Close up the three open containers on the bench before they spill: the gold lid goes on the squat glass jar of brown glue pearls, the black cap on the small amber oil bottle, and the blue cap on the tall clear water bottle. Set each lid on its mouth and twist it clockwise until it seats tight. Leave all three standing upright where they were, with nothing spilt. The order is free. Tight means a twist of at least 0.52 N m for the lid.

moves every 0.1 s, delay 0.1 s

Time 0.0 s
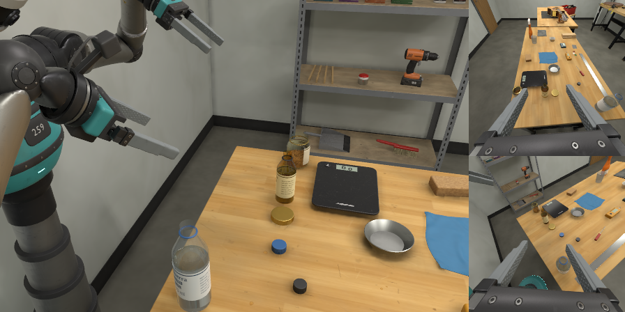C531 R470572385550564558559524423080e415587317 L489564473576558472471491405080e422579531

hold
R500503500 L500503500
R500510500e500510500 L500510500e500510500
R500517500e501517500 L500517500e500517500
R500519500e501520500 L500519500e501519500
R500515500e501516500 L500515500e501515500
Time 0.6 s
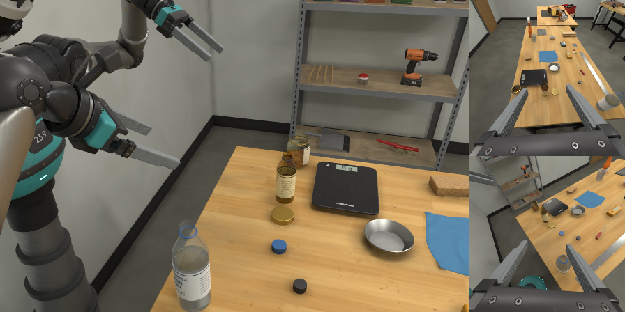C531 R470578385550564558559524423080e415591317 L489570473576558472471491405080e422583531

R500508500e501509500 L500509500
hold
hold
R500501500
hold
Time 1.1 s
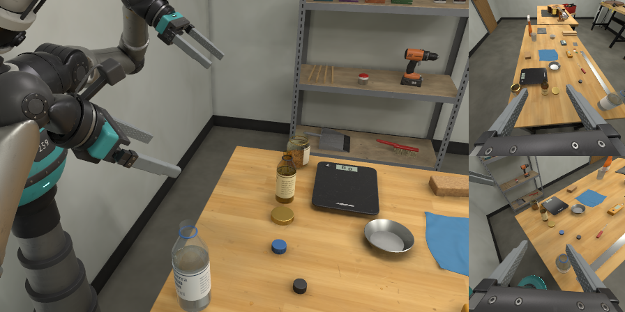C531 R470581385550564558559524423080e415595317 L489573473576558472471491405080e422588531

hold
hold
R499502501500499500500
R499504504501497500500
R498505506502496499500
R497506508503494499500
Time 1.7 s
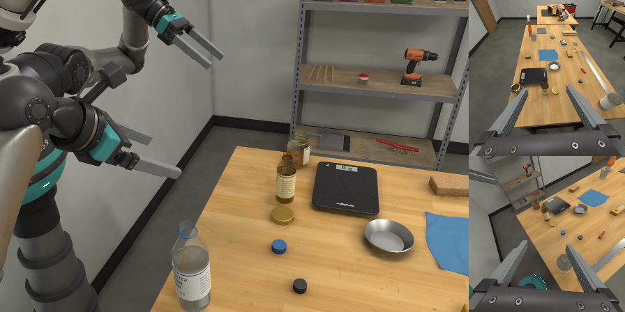C531 R469582386548563560562524425080e415596317 L489573473576558472471491405080e422588531

R496508510504493498500
R496510512504492498500
R495511514505491498500
R494511515507490497500
R493511516508490496500
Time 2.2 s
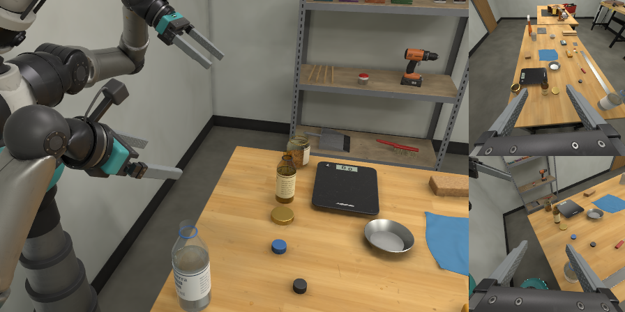C531 R467587393541556572573528437080e412604319 L489573473576558472471491405080e422588531

R492511516509490495500
R492511515510491494500
R491510515511492493500
R491509514512493493500
R491509512513495492500
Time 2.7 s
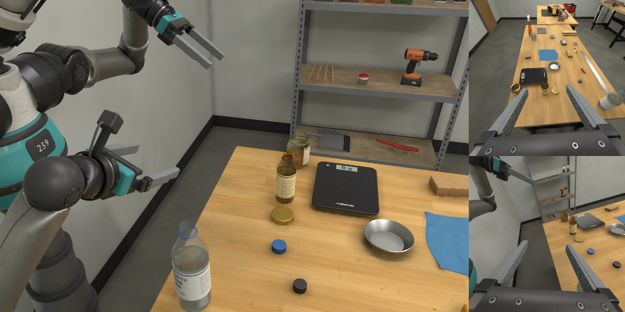C531 R462592401532536587585529457080e404618325 L489573473576558472471491405080e422588531

R492508509513497491500
R493507507514500491500e468523517
R494507504514502491500e465520517
R495508500513505491500e462517519
R496509497512507492500e460514520
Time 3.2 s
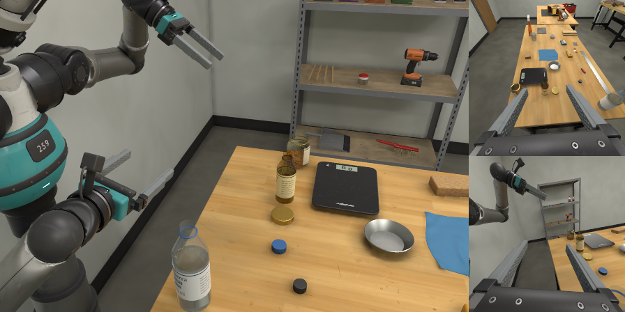C531 R459597404535507593590524464080e387631334 L489573473576558472471491405080e422588531

R497510494510510492500e459510520
R498512491509513493500e457507521
R497514488507514494500e457503521
R497516485505515495500e457499521
R496519483503517496500e458495521
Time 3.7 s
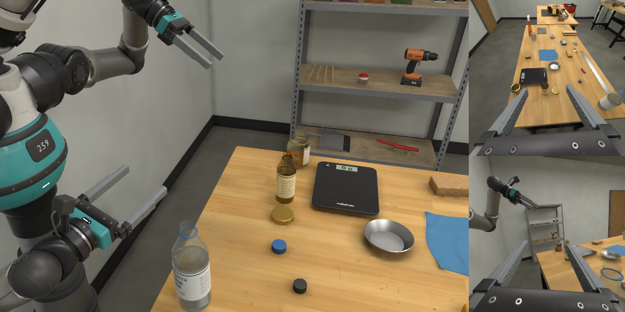C531 R457603399555485582583519448080e364636346 L489573473576558472471491405080e422588531

R495521482501518498500e458492521
R494522480499518499500e461488520
R492524479497517500500e463485518
R490525479496517502500e465483517 L500500500
R489525479494516503500e468482517
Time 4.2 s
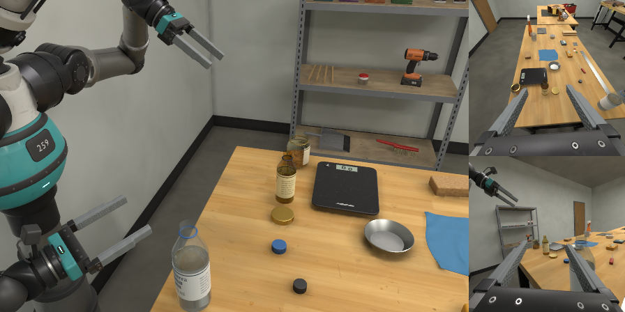C531 R454616388579485559561516423080e341631357 L489573473576558472471491405080e422588531

R487525480493515504500e471481516
R486524481493514505500e474480514
R485522482493512505500e477480512
R485521483493511505500e480480511
R485519485493509506500e483482509
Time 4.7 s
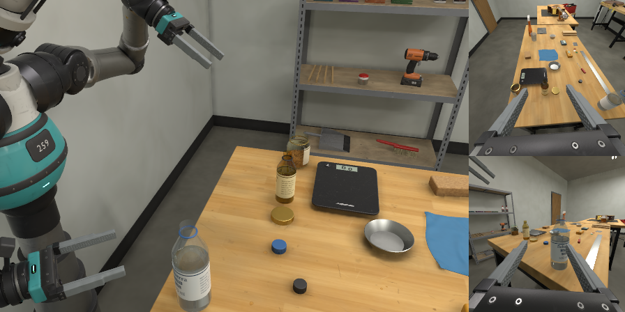C531 R446629377593498537537509408080e326620365 L489573473576558472471491405080e422588531

R486516488493508506500e486484508
R488513489494506504500e489486507
R490511491495505503500e492488505
R492509494497504503500e494491504
R495505497498502502500e496495503
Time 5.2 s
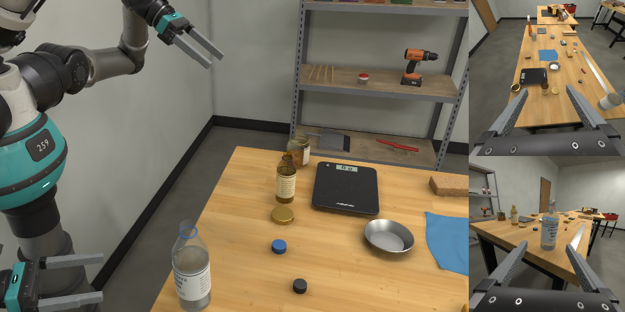C531 R439637371596510524525501403080e318611369 L489573473576558472471491405080e422588531

R497502498499501501500
hold
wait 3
L501501500
L503502500499500501500
L506504499497500502500
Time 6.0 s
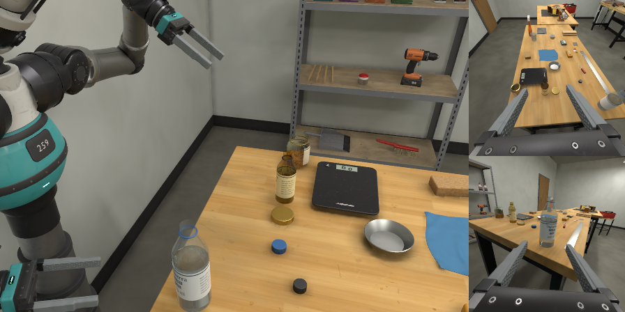C531 R438637370597512523523500403080e317610371 L489573473576558472471491405080e422588531

L507506498497499502500e504505498
L509507498496499502500e506507496
L511508497495499502500e505508496
L512510497495500503500e505508496
L513513495495500504500e507508495
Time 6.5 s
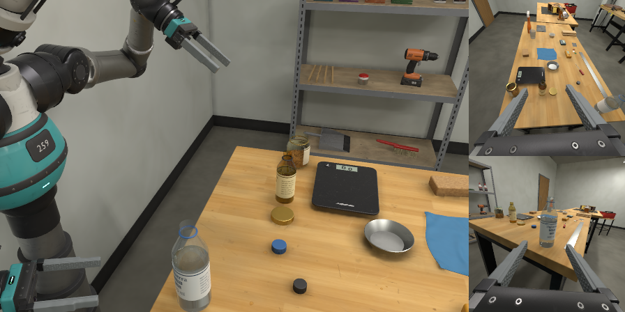C531 R438637370597512523523500403080e317610370 L493576472574559468473484405080e424590529

L515514494495499504500e507509495
L516516492495499504500e508510494
L517518490495500504500e509511493
L518520487495500504500e510511492
L518522485495500505500e511511491
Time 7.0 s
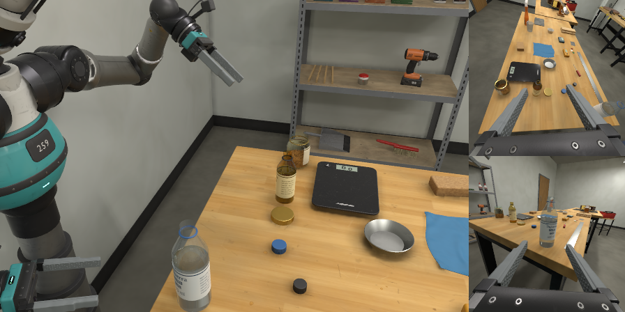C531 R438637370597512523523500403080e317610370 L502585468569562463475472407080e429595526

L518524482495500505500e513511489
L518525480496501505500e514511488
L517526477497502505500e514510488
L516528475498502505500
L515529472499502504500
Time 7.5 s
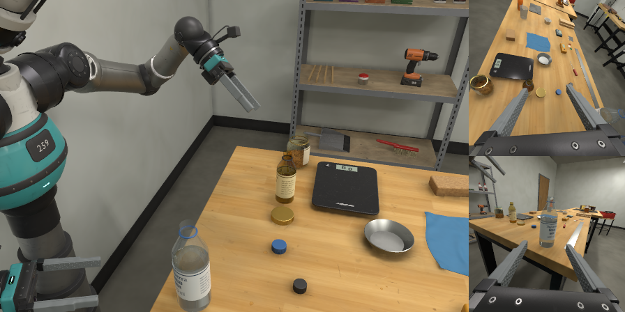C531 R438637370597512523523500403080e317610371 L512598458562565457477463410080e436601520

L513529470500503504500e516506486
L512529469502503503500e516503487
L510530469503503503500e516502486
L508530469503504503500e516502485
L506528470504505501500e515501485
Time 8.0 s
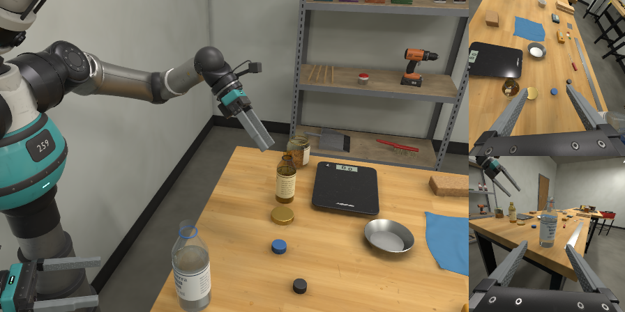C531 R438637371597512523523500403080e317610371 L519615441555571455475463411080e445604512

L505528471505505500500e515499485
L503527472506505500500e515497486
L503526475507505500500e515496486
L502524478507504499500e514496486
L501523480507504498500e512495488
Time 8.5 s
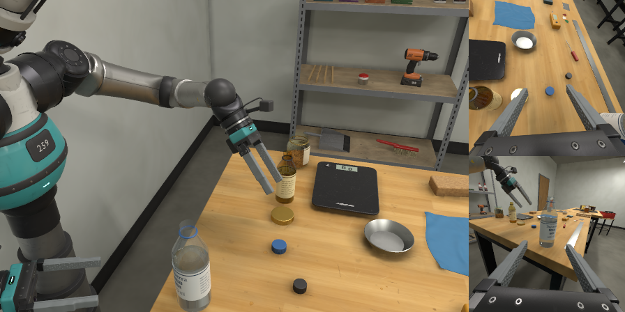C531 R438637370597512523523500403080e317610371 L521630425550576458467472410080e454603504

R500500500 L501521483507505498500e512494488
L502519486508505498500e511494488
L502517489507504497500e509494490
L501515491507504497500e508494491
L501514493506504497500e507495492
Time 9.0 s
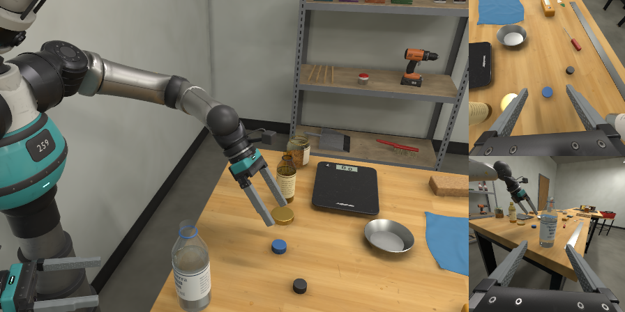C531 R438637370597512523523500403080e317610370 L522642416550579465458486410080e460600497

L502512495505503497500e506495493
L502510497505503498500e505495495
L502507497504502498500e505496495
L501505498503502499500e503497497
L501503499502501499500e502498498
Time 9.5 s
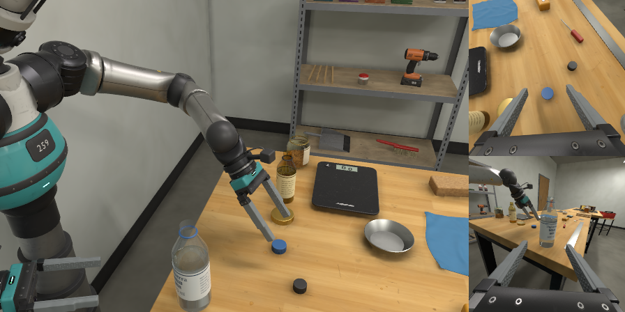C531 R438637370597512523523500403080e317610370 L523648414552580470453498412080e464597493

L500502500
L500501500501500500500
hold
hold
L500501500500500500487
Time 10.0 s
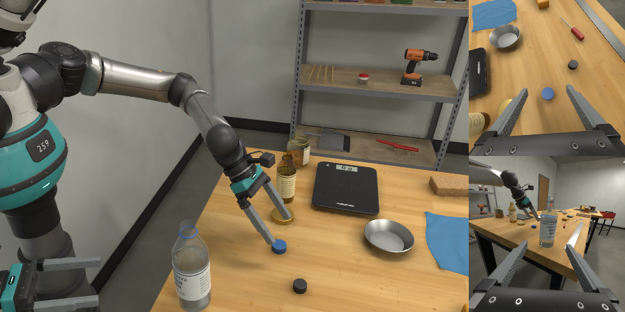C531 R438637370597512523523500403080e317610370 L523649413552580472452500412080e464597492

L501507500
L502515499500500500479
L502522499
L501525500
L501520500
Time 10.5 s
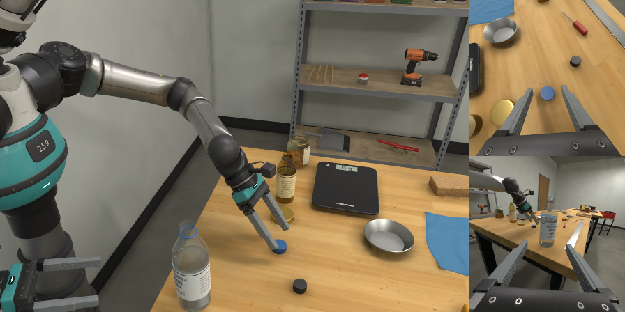C531 R438637370597512523523500403080e317610370 L524656413552581472452500412058e464599491

L500513500
L500506500
hold
L500500500
L500500500500500500460
L500500500500500500460
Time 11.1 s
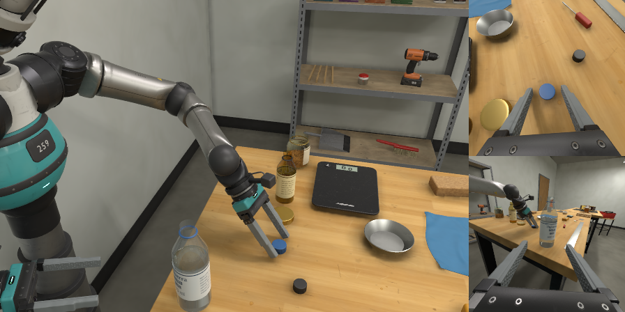C531 R438637370597512523523500403080e317610370 L524661413552580471452500412058e463602490

L500500500500500500460
L500500500500500500460
L500500500500500500464
hold
hold
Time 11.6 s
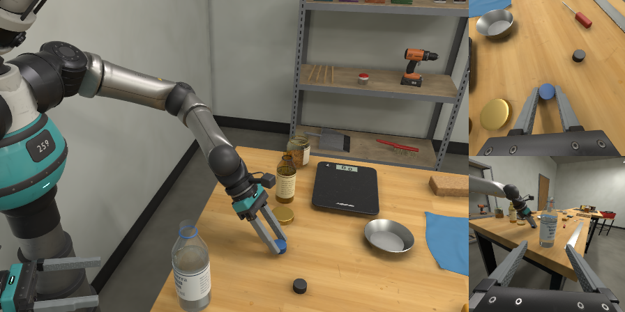C531 R438637370597512523523500403080e317610370 L524661413552580471452500412032e463602490

hold
R512500503 L500490499
R524500506 L499481498
R529500506e522514454 L498478494500501500500
R529499507e530508437 L496478491
R528498507e542502426 L495478490500501500500
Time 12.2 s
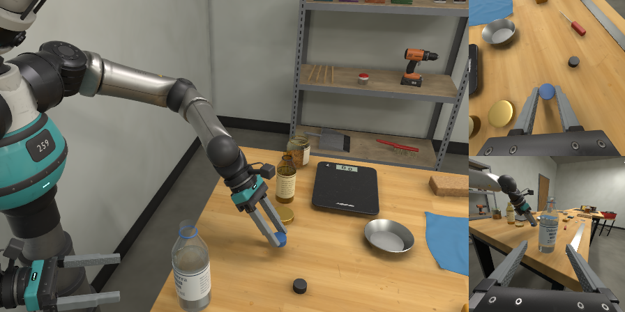C531 R449637373597511523523501403080e323615358 L523653411552580471451500413032e464600490

R527500505499500500500e547501436 L494476485
R526501504 L490470475500502500500
R522502504499500501500 L484465467500503500500
R511501502 L481464464500504501500
L478465464500504501500
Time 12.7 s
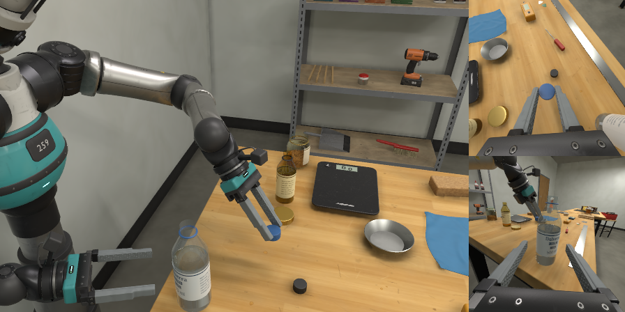C531 R462637376597512523523500403080e346618331 L517637399551580469448500415032e468595484

L473466467500503500500e510486476
L468468470500503500500e509485476
L464470472500503500500e507487475
L462471473500504500500e506486475
R500500500 L463471475500504500500e504487472
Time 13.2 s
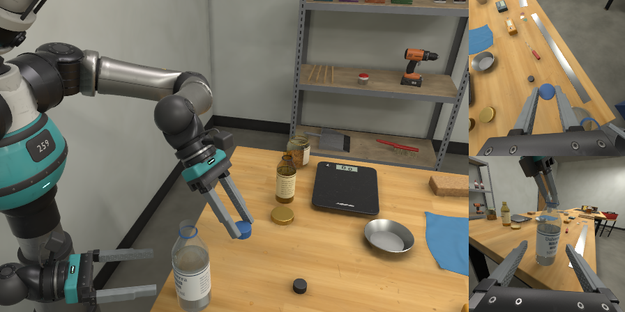C531 R462637376597512523523500403080e347618329 L500619382549580466442500418032e474588470

L468475479500503501500e503487475
L476481484e501490478
L484489490500501500500e500494485
L493495495
hold
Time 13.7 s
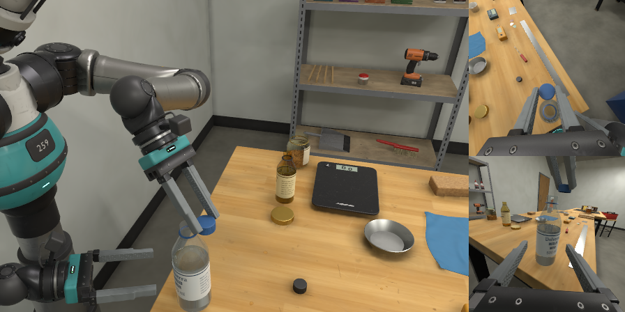C531 R462637376597512523523500403080e347618330 L487609373547580464439500421032e475581457

hold
L500500500
hold
L496500503
L490501507
L485502512
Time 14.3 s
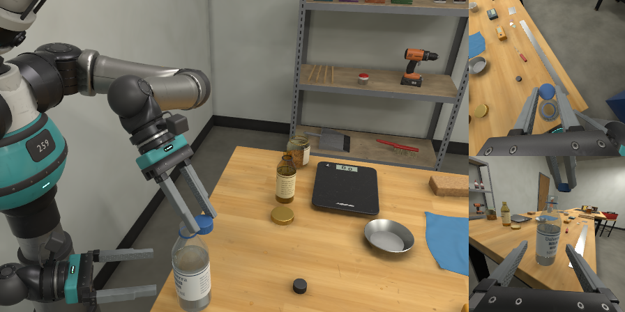C531 R462637376597512523523500403080e347618330 L485608374547580464439500421032e475581457

L483503514
L487504511
L492505506
hold
L499501501
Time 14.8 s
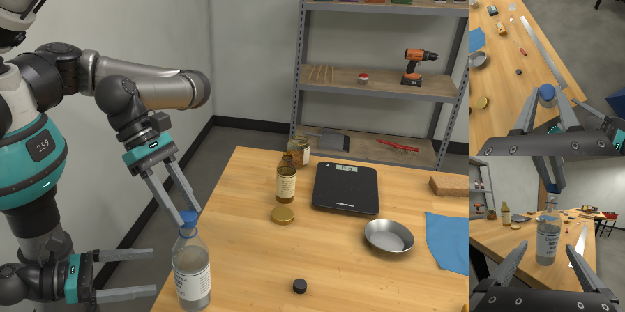C531 R462637376597512523523500403080e347618329 L479610379547580464439500421032e475583460

hold
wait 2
L501501499
L501502499
L500504499
L500505500
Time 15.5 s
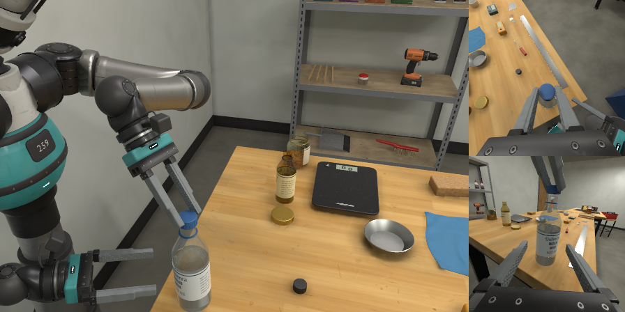C531 R462637376597512523523500403080e347618330 L479611379547580464439500421032e475584460

L500505500
L500507500
L500509500
L501508500
L501505500
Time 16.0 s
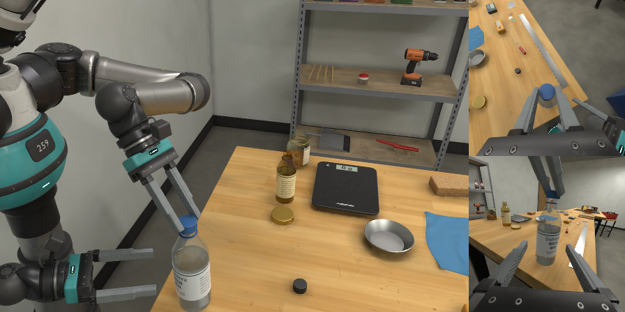C531 R462638376597512523523500403080e347618330 L479614379547580464439500421032e474585461

L500506500
L501509500
L501511500
L500500500
hold
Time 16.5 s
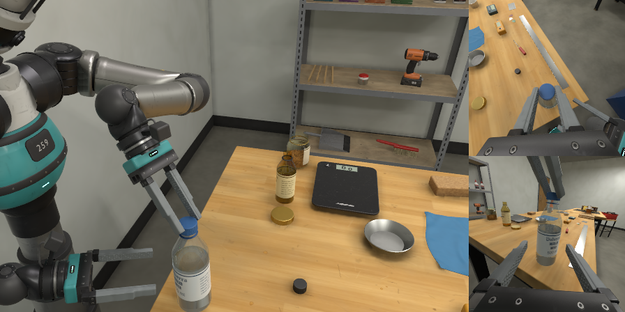C531 R462637376597512523523500403080e347618330 L479614379548579463439500421032e474586461

hold
hold
hold
hold
L500501500500500501517
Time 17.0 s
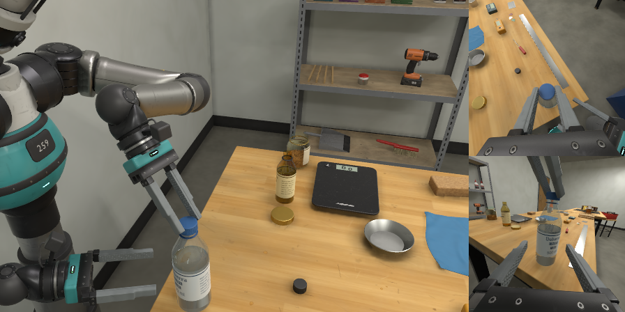C531 R462637376597512523523500403080e347618330 L479614379548580464439500421032e474585461

hold
hold
hold
R502501500 L500500500500499502500
R509502501 L500500500501495507500
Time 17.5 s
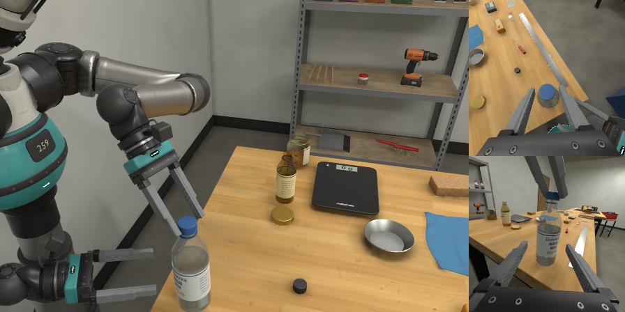C531 R462637376597512523523500403080e347618329 L479614379547580464439500421049e474586461

R517504502 L499501500503491513500e501493490
R524506503 L499502500505487518500e502484487
R529506505 L499502501506483522500e502477485
R531505507 L499502501507480522500e502471487
R528504507 L499501500506477520500e500474485
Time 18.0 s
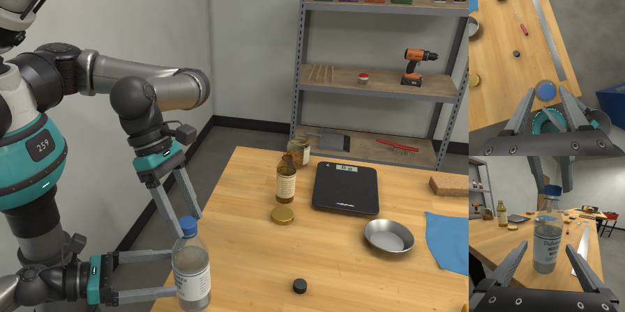C531 R473640378597512523523500403080e358623329 L478615379529593478458492410049e475579456

R521503505 L499500500504471517500e499481487
R514502503499500500460e516504499 L499500501502466513500
R506502502500500500460e510503496 L499500501501461510500e499489493
R501500500500500501460e503500497 L499499500500459508500
R499499500500500500490 L500499500501458506500
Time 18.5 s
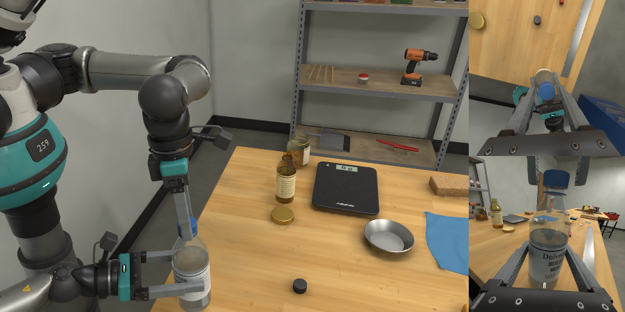C531 R483641380597512523523500403068e369627330 L478616379507600495518493402049e474570449

R500499500500500500490 L499501500502461506500
R501499500500499500490 L499500500502469504500e499493495
Re501499499 L500500500501479503500e499487499
L500500500500490501500
hold
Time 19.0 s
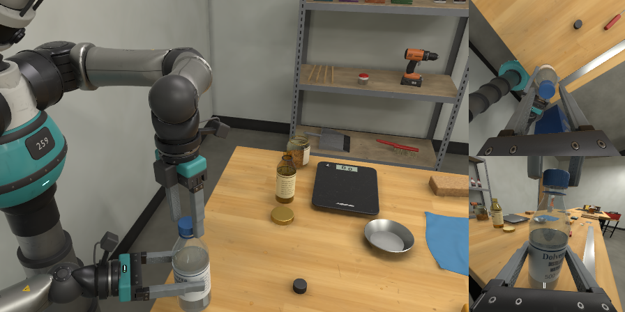C531 R483641380596513524524500403067e369627330 L478615379500600500573500432049e474566446

hold
hold
hold
hold
L501500501500500500491
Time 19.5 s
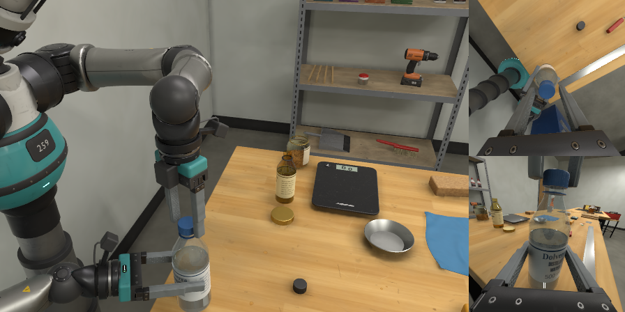C531 R483641380596513523524500403067e369627329 L478615379500600500575500434049e474565446

L502500502500500500460
L501500501500500500460
L500500500500500500464
L500500500
L500500500500501500500
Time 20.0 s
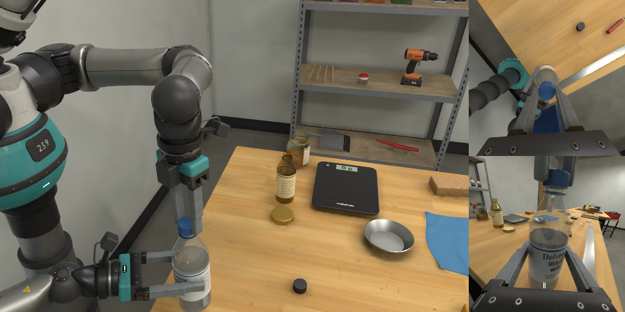C531 R483641380596513523524500403067e369627329 L478615380500600500575500434032e474565447

L500502500500506500500
L500504500500513500500
L500504500500529500500
L500504500501544500500
L500504501501550499500
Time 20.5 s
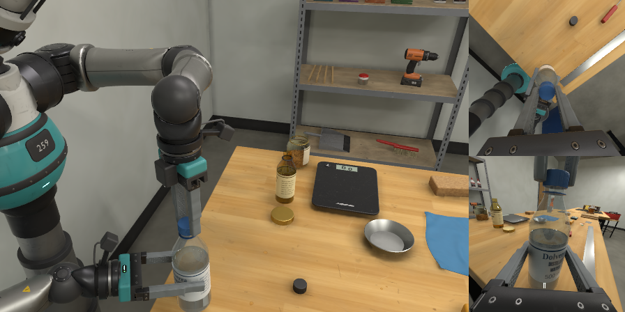C531 R483641380596513523523500403067e369627330 L478615380500600500557500418032e474566447

L500504501500551499500
L501504501501551500500
L501504501501551499500
L500504501501551499500
L501504502501551499500
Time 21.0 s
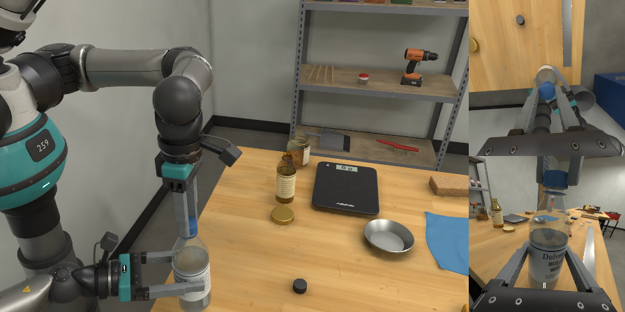C531 R483641380596512523524500403067e369627330 L478615379499600499466499406032e474566447

L501503502501551499500
L501503502501551499500
L501503502501551498500
L501503502500551498500
L502503501500551498500
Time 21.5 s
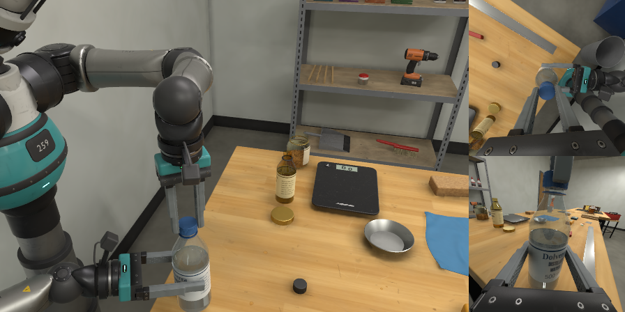C531 R483641380596513523524499403067e369627330 L478616380499600500403499474032e474567446

L502503501501551498500
L502503501500551498500
L502503501500551498500
R499499500 L502503501500551498500
L502503500499551498500
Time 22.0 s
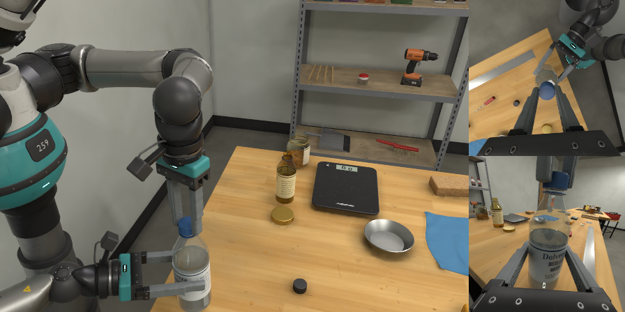C531 R483641380596513523524499403067e369627329 L478616380499600500424499565032e474567446

L502502500499551498500
L502502500499550498500
L502502500499551499500
L502502500499550499500
R499499500 L502502500499545499500
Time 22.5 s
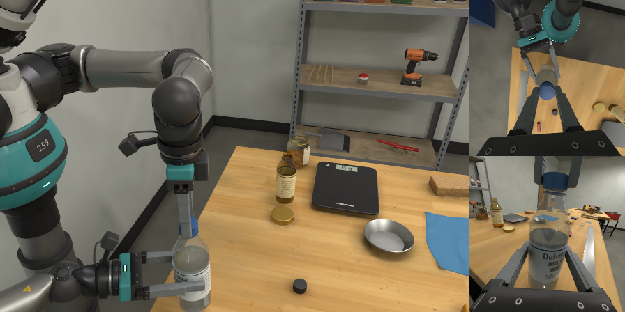C531 R483641380596513523524499403067e369627329 L478616380499600501510499600032e474567446

L501502499499539499500
L501502499499532499500
L500502500500527499500
L500502500500522499500
L500502500500516499500
